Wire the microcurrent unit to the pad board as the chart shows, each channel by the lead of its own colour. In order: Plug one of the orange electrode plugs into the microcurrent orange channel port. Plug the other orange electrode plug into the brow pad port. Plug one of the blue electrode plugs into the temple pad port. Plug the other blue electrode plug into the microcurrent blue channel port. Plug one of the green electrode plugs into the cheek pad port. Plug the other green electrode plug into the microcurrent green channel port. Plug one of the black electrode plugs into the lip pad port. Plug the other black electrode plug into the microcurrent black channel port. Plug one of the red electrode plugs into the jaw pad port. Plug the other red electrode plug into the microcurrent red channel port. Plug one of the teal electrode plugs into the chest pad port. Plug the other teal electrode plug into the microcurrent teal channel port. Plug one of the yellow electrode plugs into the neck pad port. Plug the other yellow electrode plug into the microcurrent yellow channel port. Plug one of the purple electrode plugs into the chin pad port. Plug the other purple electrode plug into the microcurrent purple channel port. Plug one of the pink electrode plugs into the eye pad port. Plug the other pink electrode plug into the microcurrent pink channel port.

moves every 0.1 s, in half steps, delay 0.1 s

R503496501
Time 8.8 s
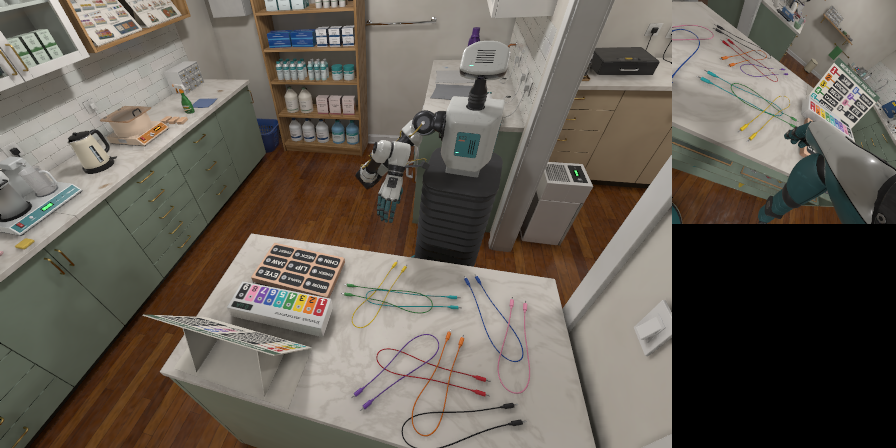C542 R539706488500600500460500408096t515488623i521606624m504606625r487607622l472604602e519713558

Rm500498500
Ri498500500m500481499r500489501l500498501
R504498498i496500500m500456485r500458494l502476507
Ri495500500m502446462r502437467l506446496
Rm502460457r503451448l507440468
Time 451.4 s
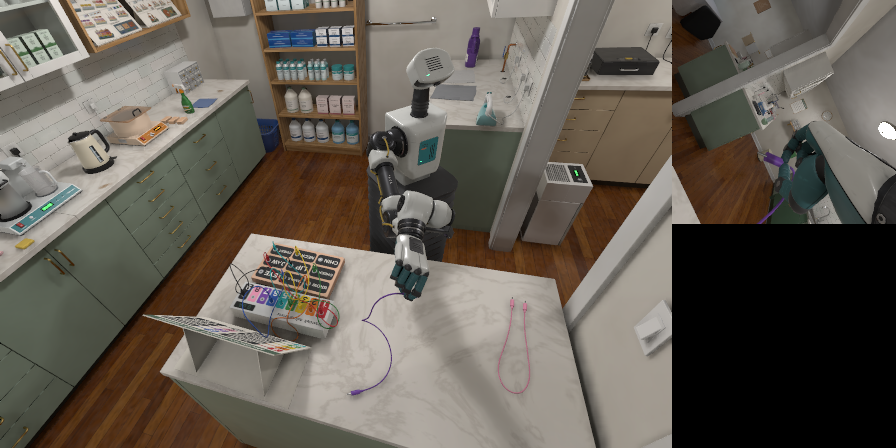C542 R526655353457575449519452414000t517538605i520553608m507545563r490542556l478542551e538688451

R492496507500500500500 B482486508
B476481511
B471478514
B467474516
B463472518
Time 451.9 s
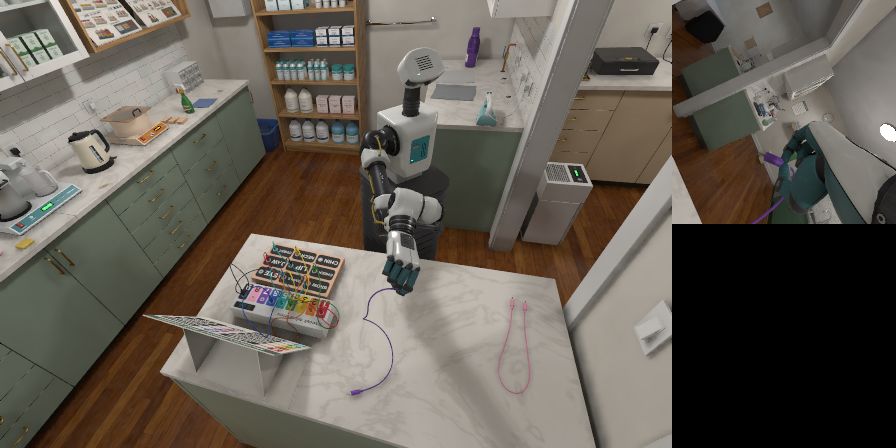C542 R519655358459575448522452415000t517538605i520553608m507545563r490542556l478542551e527688457

B461469519
B460469519
B460468519
B461469519
B462470519
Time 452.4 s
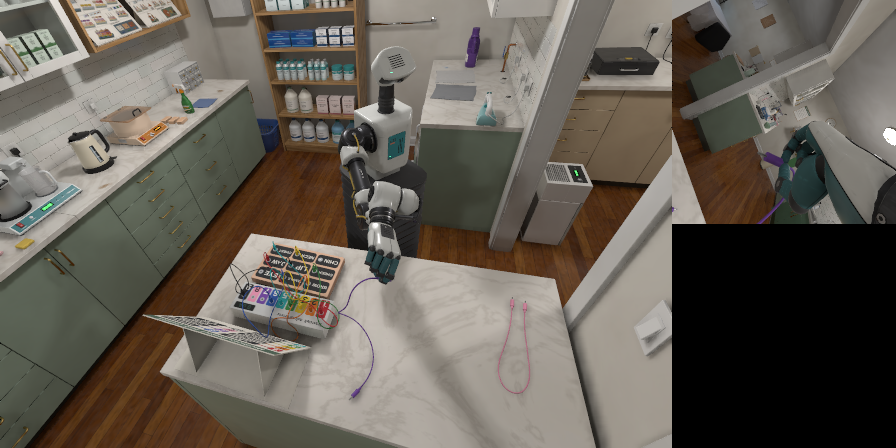C542 R510655367463575445528452416000t517538605i520553608m507545563r490542556l478542551e510688465

B465473517
B468475515
B473479512
B479484510
B485489508
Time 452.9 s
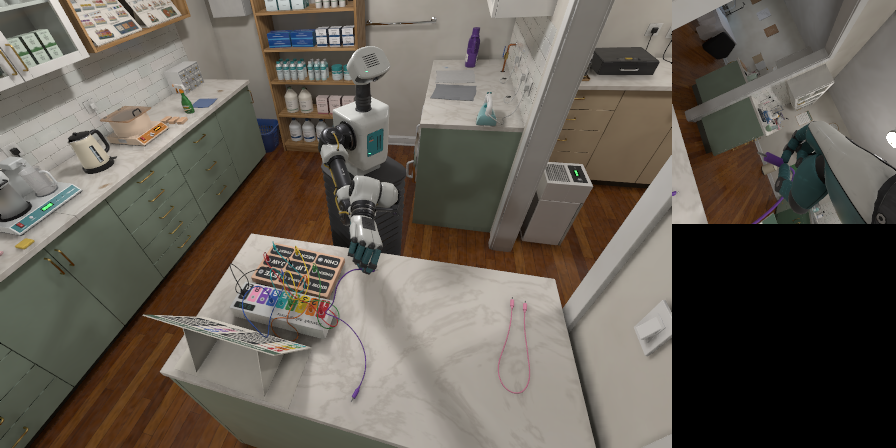C542 R501655373466575443532452418000t517538605i520553608m507545563r490542556l478542551e498688471

B491493505
B496496502
B494497502
B487494505
B479489509
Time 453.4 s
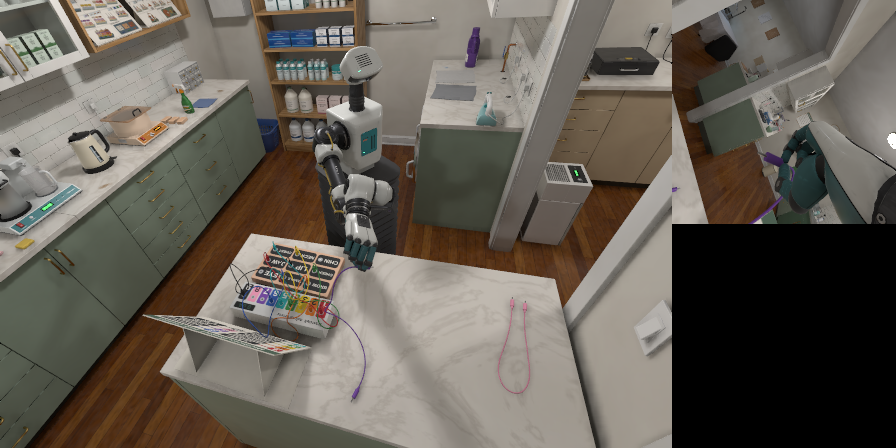C542 R501656374467575443534453419000t517538605i520553608m507545563r490542556l478542551e494688473

B472485512
B464481515
B459478517
B455476519
B453475520
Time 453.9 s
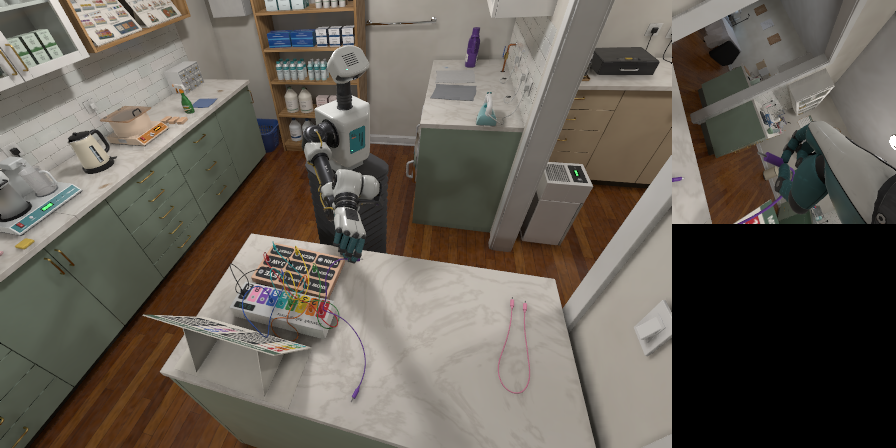C542 R492655383470575441537452420000t517538605i520553608m507545563r490542556l478542551e481688482

B451474521
B451474521
B453475520
B456476519
B460478517
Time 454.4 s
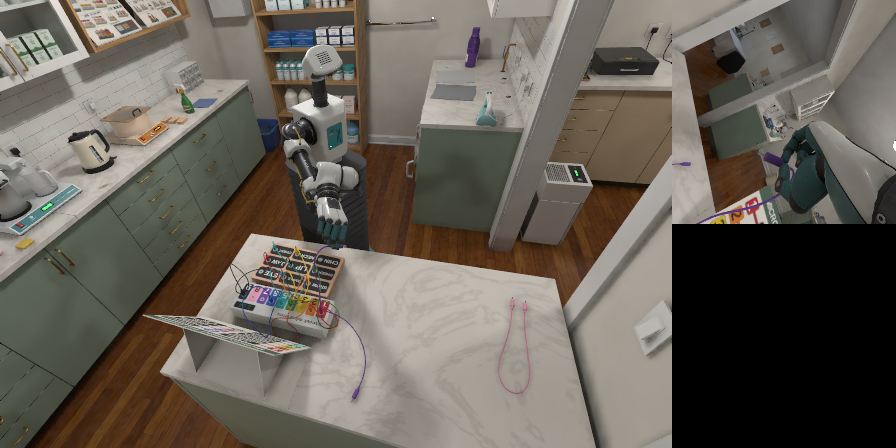C542 R480655396474575439544452424000t517538605i520553608m507545563r490542556l478542551e463688492

B466482514
B472485512
B480489509
B488494505
hold
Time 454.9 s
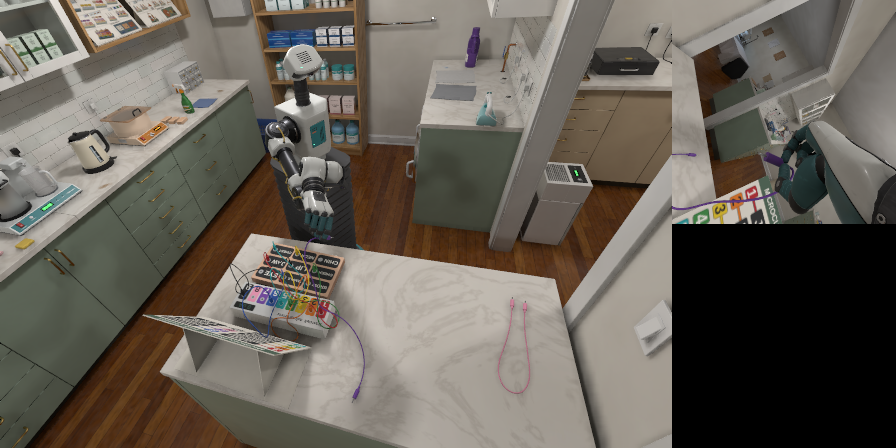C542 R474655402477575438547452425000t517538605i520553608m507545563r490542556l478542551e454688498

hold
hold
hold
hold
hold
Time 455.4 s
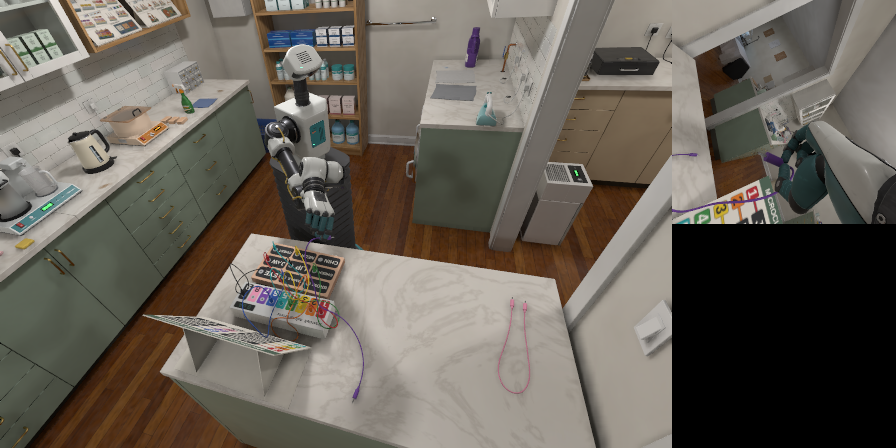C542 R475655401477575438547453425000t517538605i520553608m507545563r490542556l478542551e453688497

hold
hold
hold
hold
hold
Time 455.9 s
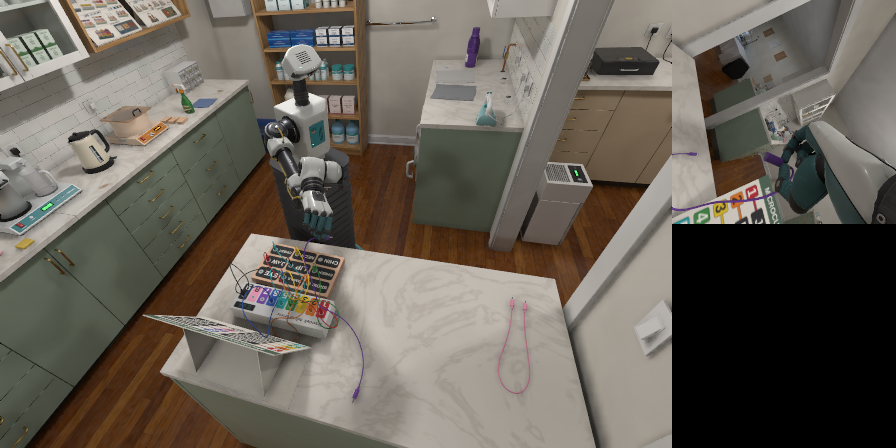C542 R474655401477575438547453425000t517538605i520553608m507545563r490542556l478542551e453688498

R516482512497496495500
R534466520496492489500
R557444533493486483500
R572430543491482480500
R577420549489478476500
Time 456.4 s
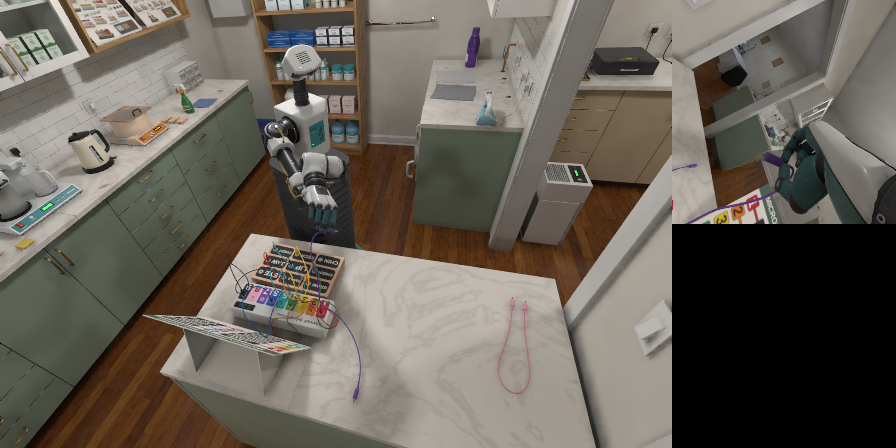C542 R482649405486574435547447430000t517538605i520553608m507545563r490542556l478542551e458685499

R575416552488478475500
R568414556488478475500
R565414560488478475500
R562412562488478475500
R558412564488478475500
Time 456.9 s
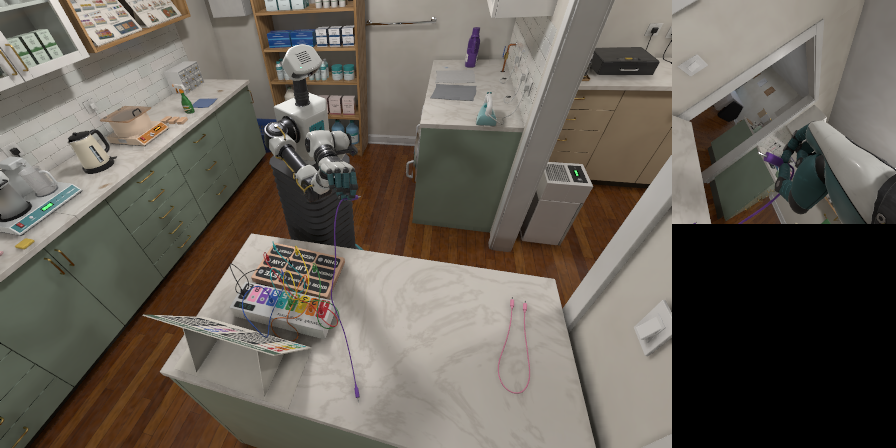C542 R501627419516567428546430445000t517538605i520553608m507545563r490542556l478542551e468679503

R551410568485478474500
R539416563486482475500
R509440534487492480500
R480474497486504487500
R453518460490516499500
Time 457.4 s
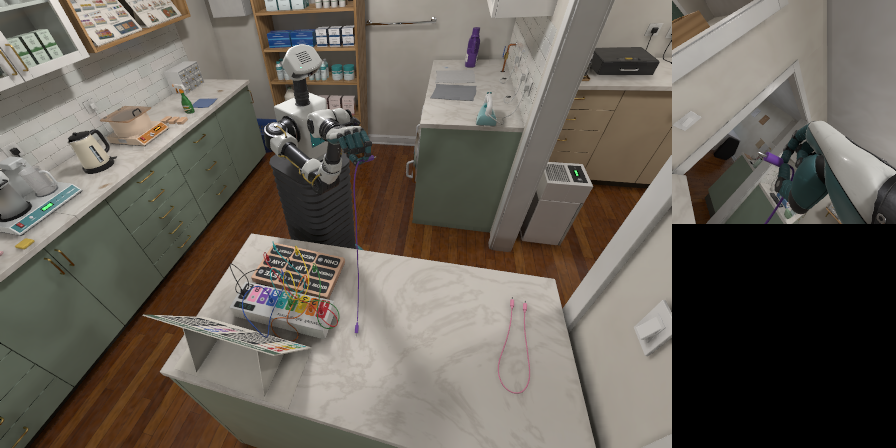C542 R509611429534556424538418457000t517538605i520553608m507545563r490542556l478542551e472677505

R439548440495522507500
R433566437501524513500
R431572442501524518500
R431576449501522518500
R432578455500520521500
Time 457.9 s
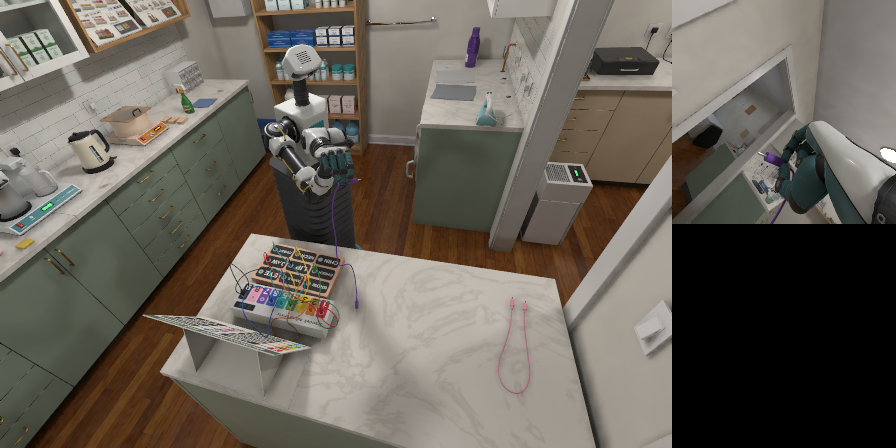C542 R494625414516555418537420453000t517538605i520553608m507545563r490542556l478542551e460686500

R429582462500518521500
R428584469499516523500
R427588476497512524500
R430592484498510526500
R430594493498506529500
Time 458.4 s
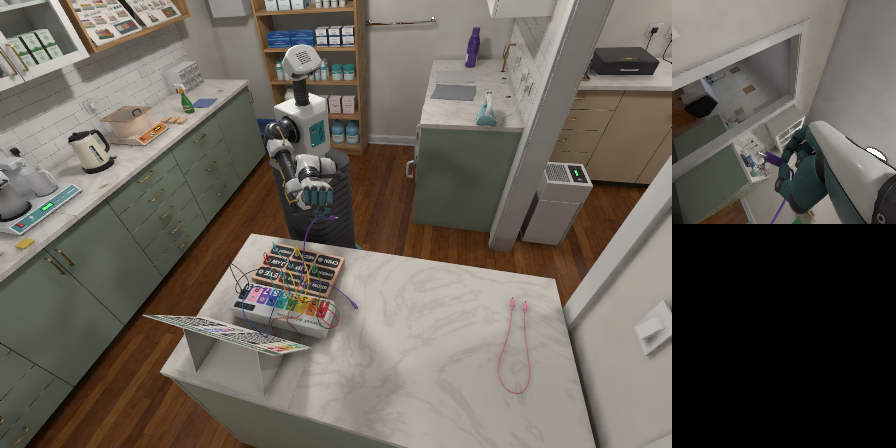C542 R476646405496555417545427449000t517538605i520553608m507545563r490542556l478542551e442701499

R433596503499504530500
R435598515496498534500
R441600526498494538500
R452596538499488539500
R463592548501486538500
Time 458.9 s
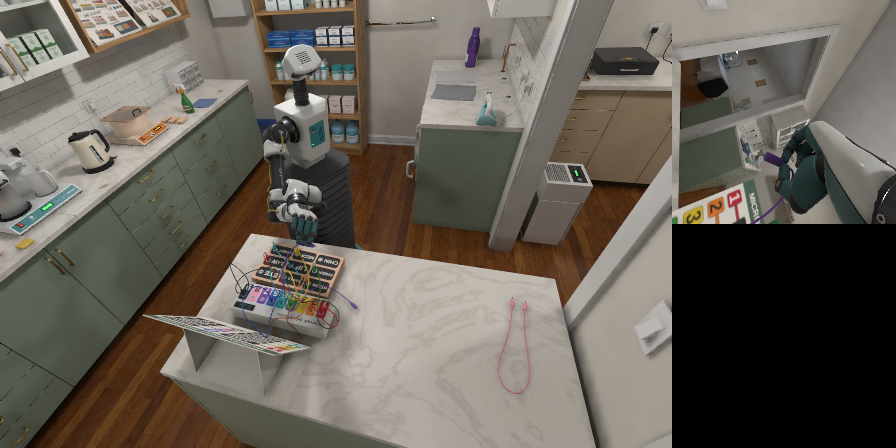C542 R459672408481549415566442451000t517538605i520553608m507545563r490542556l478542551e414714506

R477588558502480537500
R489584563506478536500
R499580569508474532500
R505578575510474531500
R510576579512472530500
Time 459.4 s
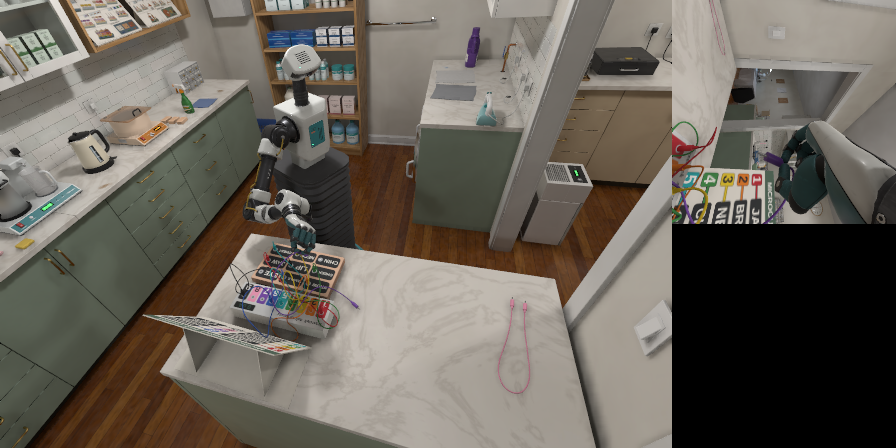C542 R456693423483547413587466464000t517538605i520553608m507545563r490542556l478542551e388714515

R513574582513470527500
R516574587515470526500
R516574592516470525500
R517572593520470523500
R516566592521472521500
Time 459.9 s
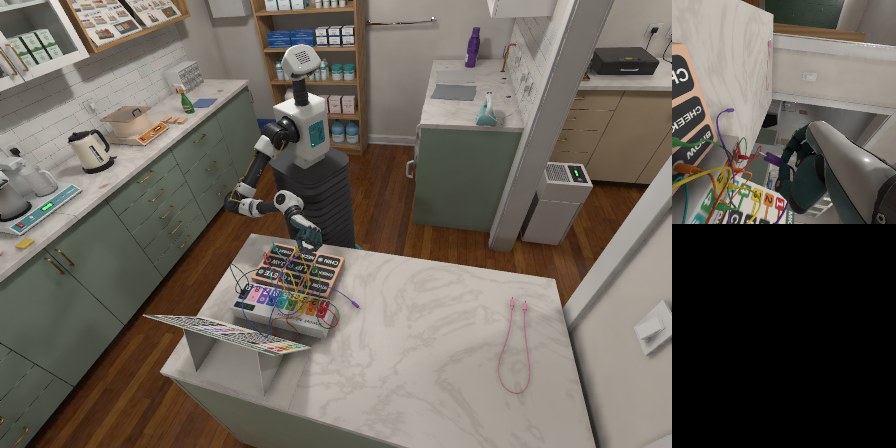C542 R459711444493553416598490485000t517538605i520553608m507545563r490542556l478542551e371706521

R514554579518476515500
R511540560513482511500
R510524538509488509500
R507514521
hold
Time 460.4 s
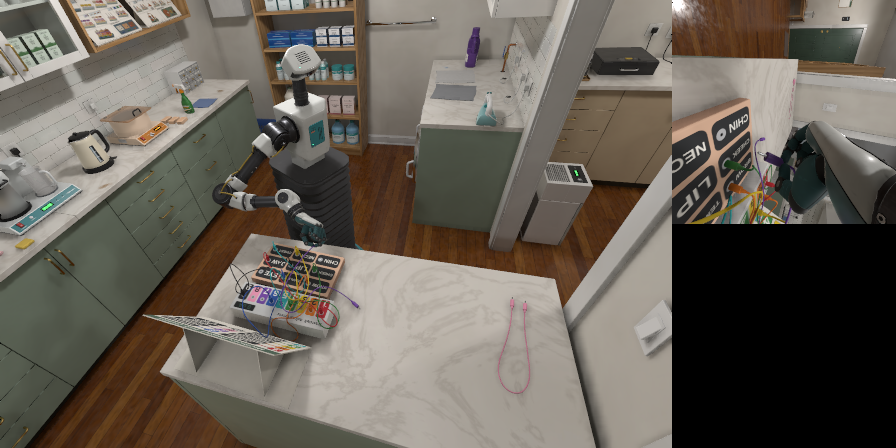C542 R460720457498561421600500498000t517538605i520553608m507545563r490542556l478542551e365702523

hold
hold
hold
hold
R511508494
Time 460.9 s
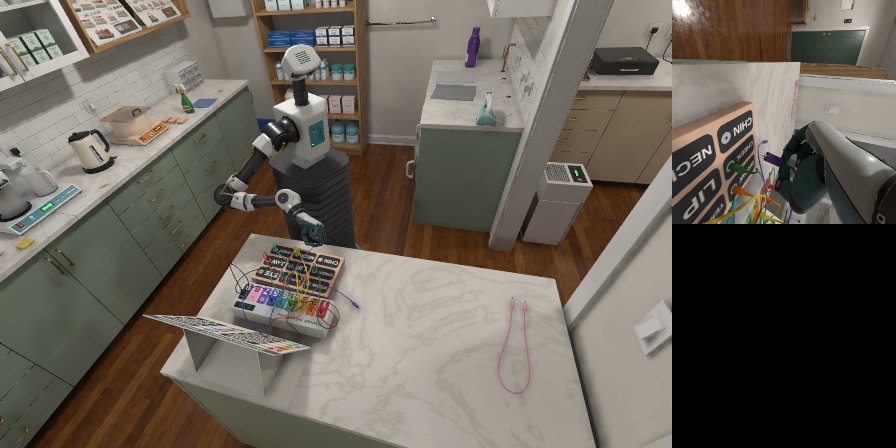C542 R461721457498561421600500498000t517538605i520553608m507545563r490542556l478542551e365702523

R519520489
R525538488
R525552491
R518552495
R508538498500498500500
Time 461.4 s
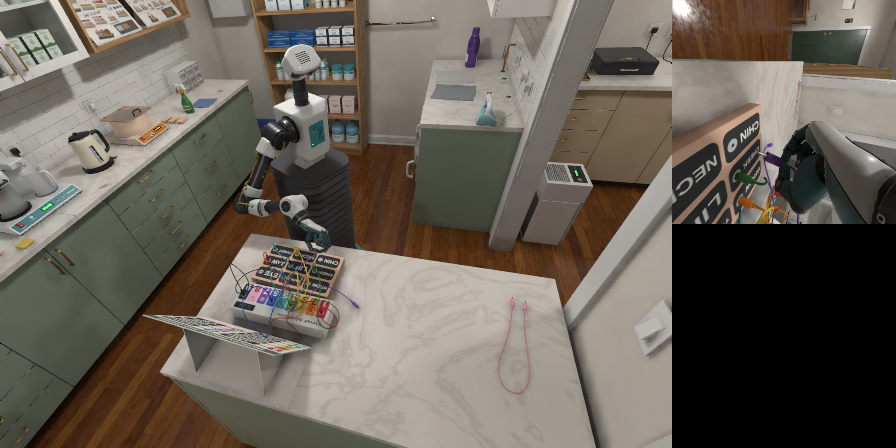C542 R465730455498561421600500498000t517538605i520553608m507545563r490542556l478542551e381725535

R503520501
hold
R501500502
hold
hold
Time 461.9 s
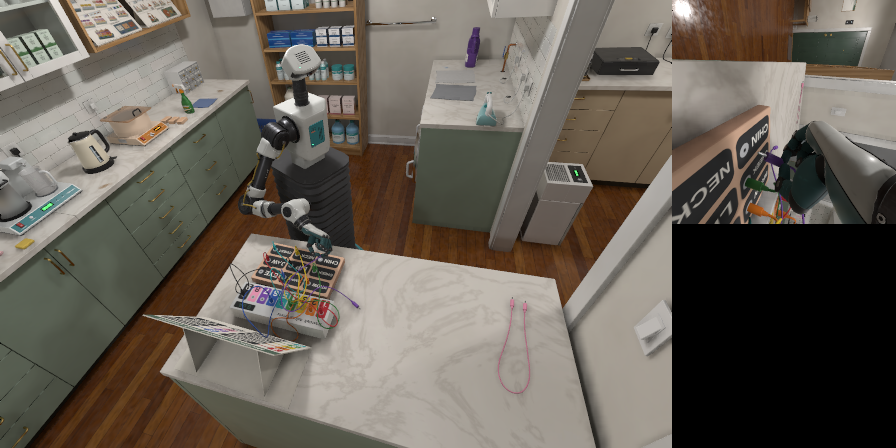C542 R465733454499561421600500499000t517538605i520553608m507545563r490542556l478542551e381725537

hold
hold
hold
R504500500
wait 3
R499502503498500501500
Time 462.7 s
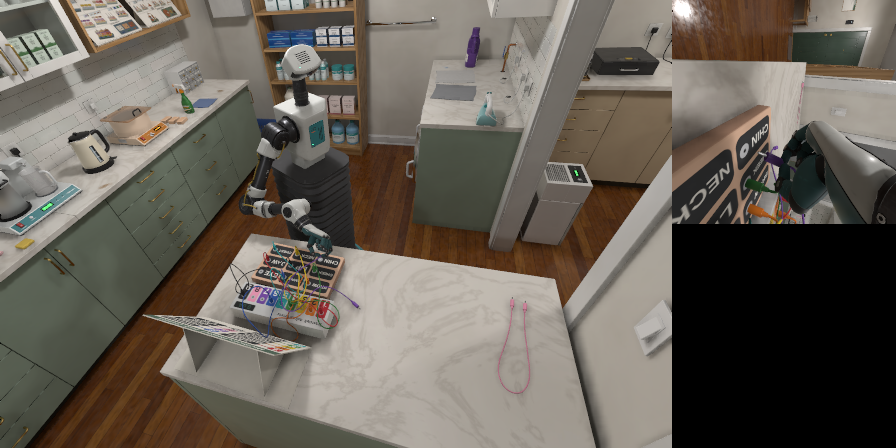C542 R465734454499561421600500499000t517538605i520553608m507545563r490542556l478542551e382726537

R497508506496500500500
R497512506
R498512505496500500500
R502512499
R504512495
